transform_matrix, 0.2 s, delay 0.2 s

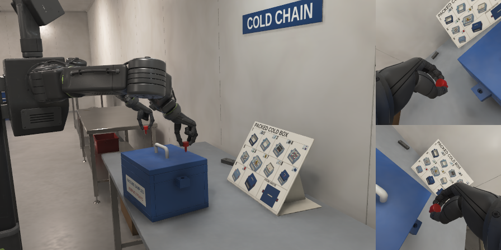R 500 -191 272, 0 0 -100, 100 0 0, 17, tips 12 23 104, 20 52 105, 5 53 105, -9 36 47, -18 35 43. L 501 186 272, 0 0 -100, -100 1 0, 17, tips 14 -22 105, 20 -51 105, 6 -53 105, -9 -36 47, -18 -35 43. Base. Camera -63 -1278 563, 46 87 -18, 88 -47 -4
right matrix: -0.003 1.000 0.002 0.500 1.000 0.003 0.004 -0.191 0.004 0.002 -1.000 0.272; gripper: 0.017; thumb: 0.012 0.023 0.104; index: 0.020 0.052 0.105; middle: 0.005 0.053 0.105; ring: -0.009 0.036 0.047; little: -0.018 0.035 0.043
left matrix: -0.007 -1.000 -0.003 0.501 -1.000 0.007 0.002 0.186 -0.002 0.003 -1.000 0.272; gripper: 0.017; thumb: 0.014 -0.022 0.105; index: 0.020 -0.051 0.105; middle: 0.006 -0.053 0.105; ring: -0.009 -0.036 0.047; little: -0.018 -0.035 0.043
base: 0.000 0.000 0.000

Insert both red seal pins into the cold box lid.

right matrix: -0.003 1.000 0.002 0.501 1.000 0.003 0.003 -0.191 0.003 0.002 -1.000 0.272; gripper: 0.002; thumb: 0.013 0.040 0.099; index: 0.018 0.041 0.102; middle: 0.005 0.045 0.102; ring: -0.009 0.035 0.047
left matrix: -0.007 -1.000 -0.004 0.501 -1.000 0.007 0.000 0.187 0.000 0.004 -1.000 0.271; gripper: 0.002; thumb: 0.016 -0.041 0.099; index: 0.019 -0.041 0.102; middle: 0.005 -0.045 0.102; ring: -0.009 -0.035 0.047
base: -0.023 -0.032 0.012
